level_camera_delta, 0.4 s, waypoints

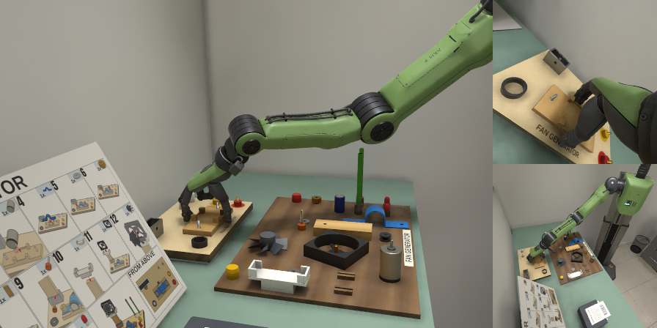R -100 388 973, 5 98 18, -96 0 26, 80, tips 15 -1 125, 24 96 125, 6 93 125, -10 40 63. Base. Camera 428, -1 27 96, 100 3 0

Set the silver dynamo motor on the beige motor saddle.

R500498500500500500498t500500500i500497500m501500500r500500503 B500500500
